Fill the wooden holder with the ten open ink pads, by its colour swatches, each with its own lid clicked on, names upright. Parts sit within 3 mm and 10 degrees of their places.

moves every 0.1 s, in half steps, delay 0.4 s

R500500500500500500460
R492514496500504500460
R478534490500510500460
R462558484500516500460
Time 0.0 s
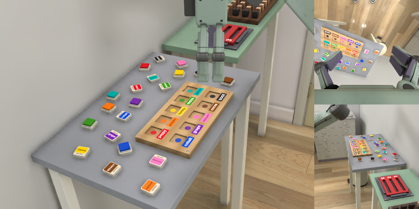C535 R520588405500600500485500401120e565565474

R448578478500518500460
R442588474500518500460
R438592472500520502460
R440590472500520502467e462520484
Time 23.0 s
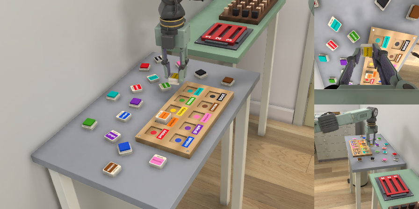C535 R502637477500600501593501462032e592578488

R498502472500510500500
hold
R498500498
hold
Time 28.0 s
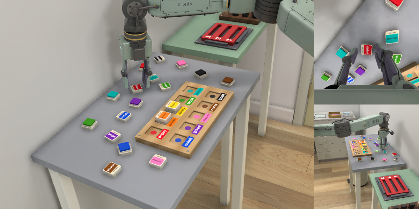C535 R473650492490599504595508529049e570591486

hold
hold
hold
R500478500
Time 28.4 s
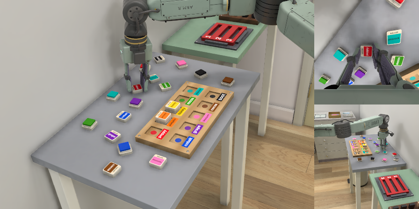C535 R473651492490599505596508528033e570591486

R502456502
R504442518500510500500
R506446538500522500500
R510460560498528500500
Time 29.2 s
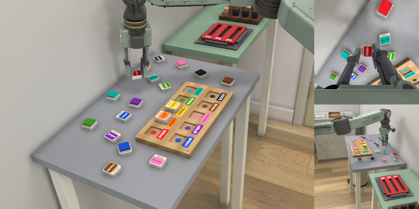C535 R474639497490599505598509518032e570587485

R510500556502532500500
R506500538500526500500
R504500522500516500500
R500500508502508500500
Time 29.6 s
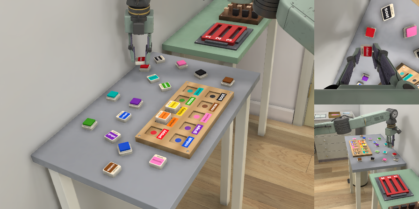C535 R477638516492599507599509493032e568586484

R500500502
hold
hold
hold
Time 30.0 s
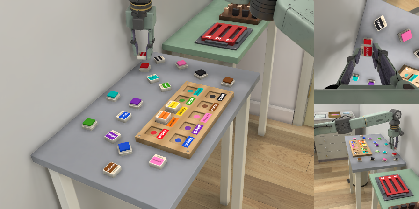C535 R478638521493599508597509479032e566587483

R500518508
R502534514
R502540512
R500532506
R500526502
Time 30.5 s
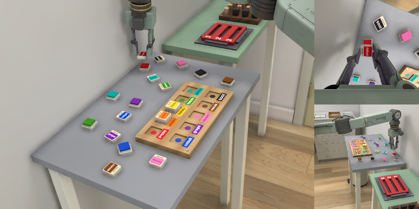C535 R478639522493599509597509479032e566587483

R500520502
R500514500
R500514500
R500520500
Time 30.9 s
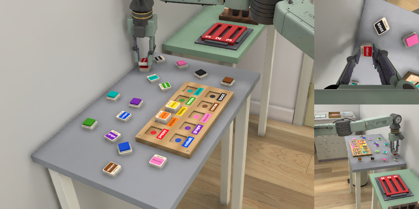C535 R479646524493599509597509479032e566591484

R500528500
R500538500
R500548500
R500550500
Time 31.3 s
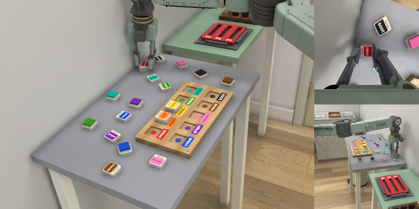C535 R479648524493599509597509479032e567592485

hold
hold
R498502500
R500460496
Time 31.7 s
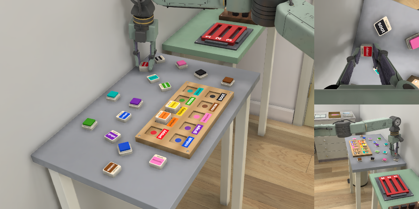C535 R479649524492599509597510479032e567592485

R502436474498504500500
R508434446500508500500
R507462418500508500500
R507484398500508500500e532480510
R509494388498510500500e526482506
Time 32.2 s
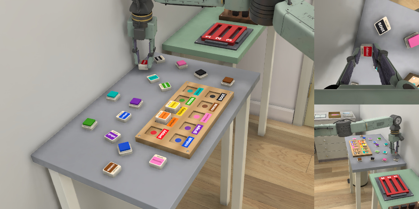C535 R479642522493599509597509478032e567589484

R509496386498510498500e516480500
R509500386498510498500e510484498
R509500388498510500500
R509500386498510500500
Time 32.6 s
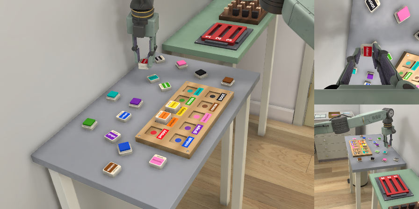C535 R481637502493599510595510472032e574583486

R509500386498510498500
R509500384498510498500
R509500386498510500500
R509500386498510500500e474490486
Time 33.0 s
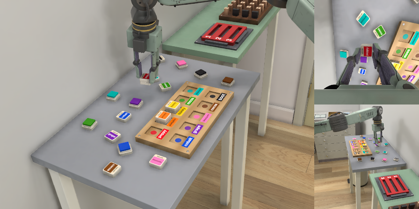C535 R483637478494599510593509464032e576579485

R509502392500510500500e464514490
R507504404500510500500e460520490
R506504422498510500500
R506502450498508498500
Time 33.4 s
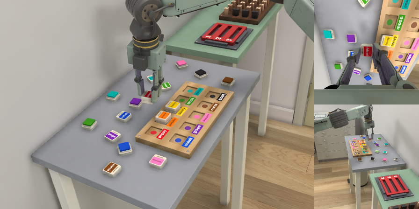C535 R485637454495599510590509458032e572575482

R502502472498506500500
R500502488
R500500496500500500500
hold
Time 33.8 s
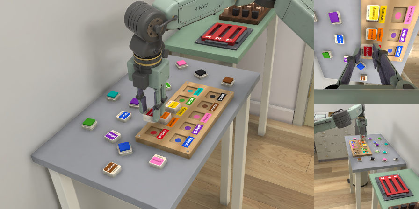C535 R486637437496599511587509451032e565577479

hold
hold
R500516502
R500532500
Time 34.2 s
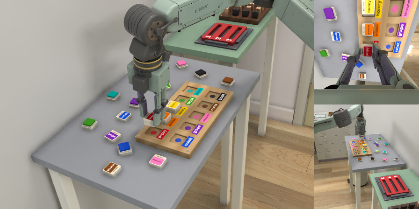C535 R486637436496599510586509450032e565577479

R500534500
R500526500
R500518500
R500514500
R500512500
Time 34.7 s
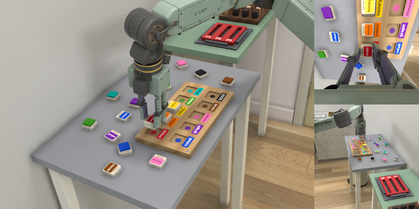C535 R486642436496599510586509450032e564579480

R500510500
R500508500
hold
hold
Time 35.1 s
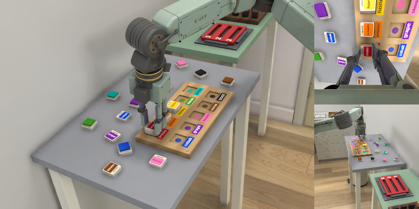C535 R486645436496599510586509450032e564580480

R500502500500500500510
R500502500500500500509
R500500500
R500494500
R500476500
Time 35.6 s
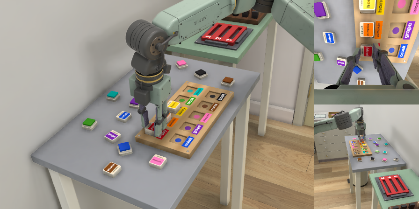C535 R486646436496599511586509450032e564580480

R496462500
R476466500496506498500
R450480500494510498500
R420494503492514498500
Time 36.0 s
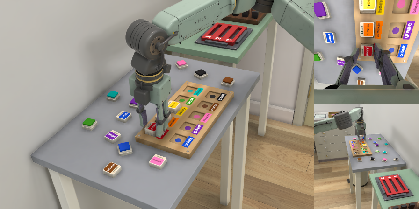C535 R486644436496599510586509450041e564579480

R404502503492514498500
R410510503492516498500
R426516500492516498500
R454514502494512500500
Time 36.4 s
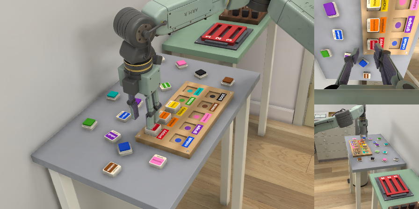C535 R477639436498600507583506445041e557579476

R472510500496508502500
R488506500
hold
hold
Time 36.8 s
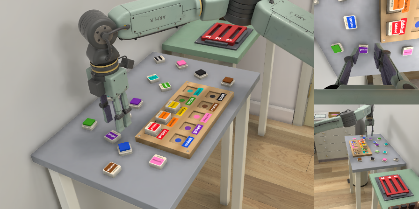C535 R461641436501600501577500436041e545584468

R500500502500500500500
hold
hold
hold
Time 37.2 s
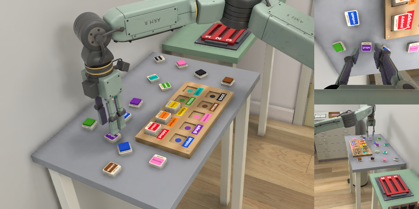C535 R460642436500600500576500435041e544584468

R500520500
R498540500
R498546500
R500536498500500500482
R502522500
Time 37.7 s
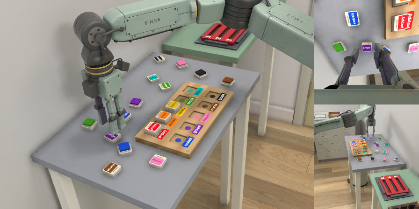C535 R460642436500600500576500435041e544585468

R500510500
hold
hold
hold
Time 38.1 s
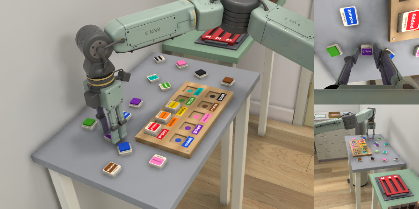C535 R459651436500600500576500435040e544588469

hold
hold
R500478500
R502456504e504488500
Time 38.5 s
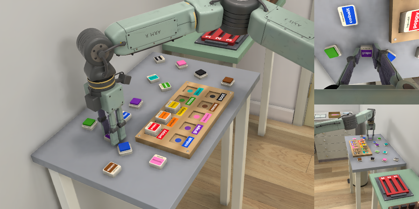C535 R459652436500600500576500435032e544589469

R508442522500494500500
R516446546500488500500
R526460570500484500500
R535478588500482500500
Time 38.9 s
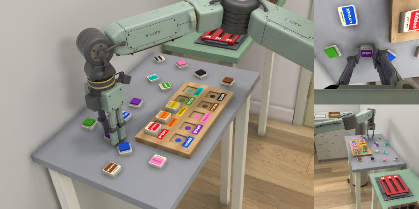C535 R459650436500600500576500435032e544588469

R537492596500480500500
R537498596500480500500
R531500582500480498500
R522500562500482498500
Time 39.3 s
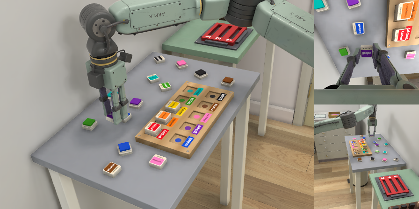C535 R464639447500600500581500442032e552584474

R514500540500486500500
R510500524500490500500
R504500510
hold
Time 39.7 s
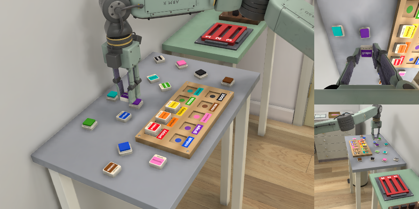C535 R471638466500600500589500454032e560585480

R500502500502500500500
hold
hold
hold
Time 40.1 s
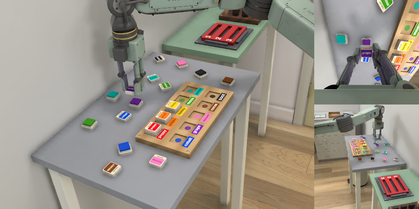C535 R472638470500600499592500460032e562585481

R502516506
R504532512
R504540512
R502534506
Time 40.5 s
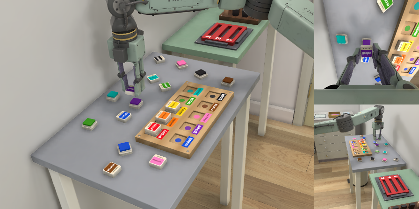C535 R472638470500600500592500460032e562585481

R502526500
R502520500
R500514500
R498514500
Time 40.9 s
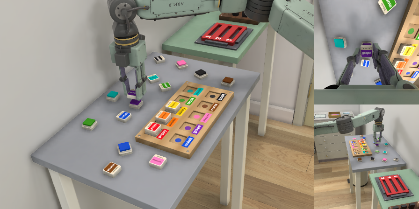C535 R473644472500600500592500460032e563587482

R498518500
R500524500
R500536500
R500544500
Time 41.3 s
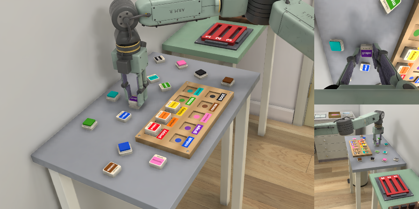C535 R473648472500600500592500460032e563590482

R500546500
hold
hold
R500500500
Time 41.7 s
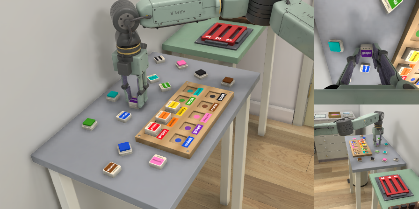C535 R473649472499600501592501460032e563590483

R500458498498498498500
R508434492500486500500
R518436484500474500500
R526466476500466500500
R530484470498464500500e524498512
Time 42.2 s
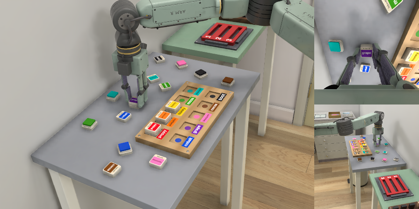C535 R473649472500600500592500460032e563590482

R536492466500462500500e528504514
R536498466500462498500
R536502466500462498500
R536500466498462498500
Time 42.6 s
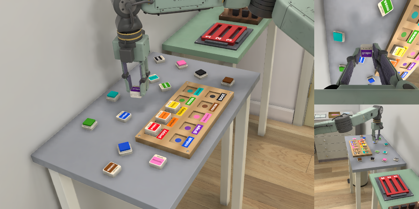C535 R477638468500600500598500479032e567585483

R536500466498462500500
R536500468500462500500
R536500468500462500500
R534500468500462498500
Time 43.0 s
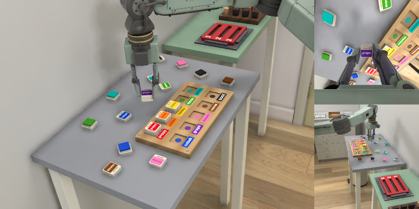C535 R485637461500600501600500506032e572585485

R534500466498462498500
R534500466498462498500
R536502466500462500500
R536502466500462500500
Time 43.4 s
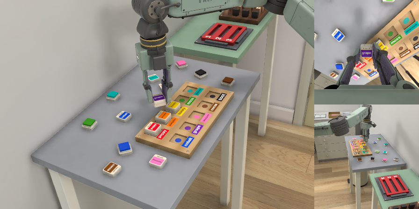C535 R492637454499600500594500534032e577586487

R536502466500462500500
R534502468500462498500
R530502472500462498500
R524502478498464498500
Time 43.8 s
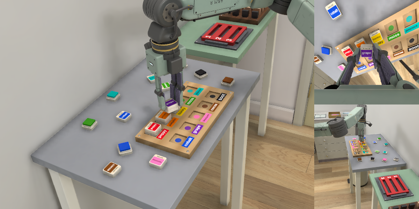C535 R500637447499600500581500559032e580586488

R516502486498472500500
R508502492500478500500
R502502496
hold
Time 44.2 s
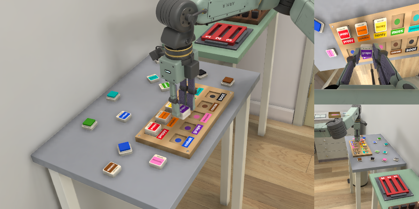C535 R506638441500600501564500577032e582587489

hold
hold
hold
R502516500e500518504
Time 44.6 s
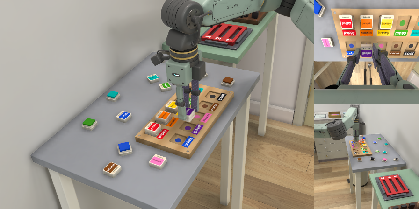C535 R508638439500600500551500586032e582589489

R502530500e502524506
R500534500
R500528500
R500518500
R500514500
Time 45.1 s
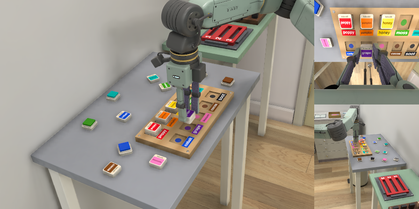C535 R508641439500600500551500586032e582591490

R500510500
R500508500
R500506500
R500504500
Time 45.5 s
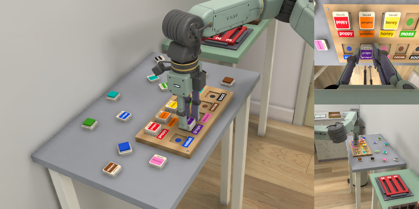C535 R508646439500600500551500586032e582593490

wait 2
R500502500500500500510
R500502500500500500509
R500500500
R500492500
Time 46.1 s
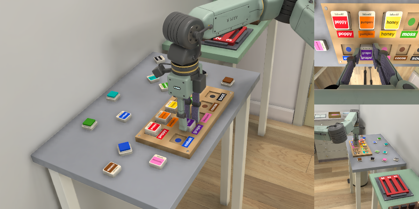C535 R508647439500600500551500586032e582594490

R500476500
R498462498
R488464482
R474476462500498500508
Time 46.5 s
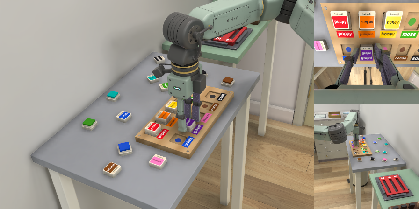C535 R508646439500600500551500586041e582594490

R460488442
R452494428
R445500420
R446506422
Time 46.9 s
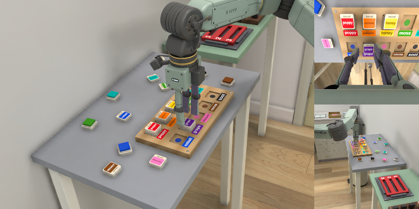C535 R506639435500600500550500586041e578590488

R454512434
R464516446
R478514466
R488510482
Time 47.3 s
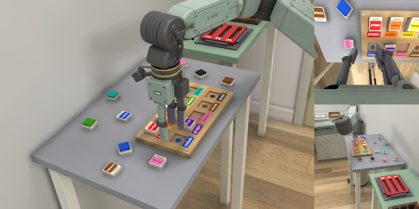C535 R495639419500600500550500587049e560587480

R494504492498498500500
hold
hold
hold
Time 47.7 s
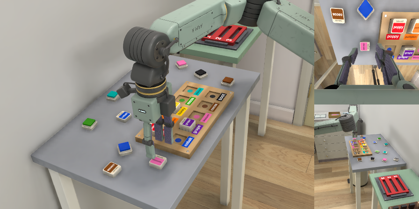C535 R489642411500600500550500587049e553587476

hold
R500520500
R500538498
R500544498e496528504
R502536500500500500474
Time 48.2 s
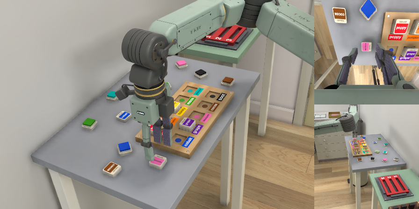C535 R489642411500600500549500587049e552587475

R502524500
R500510500
hold
hold
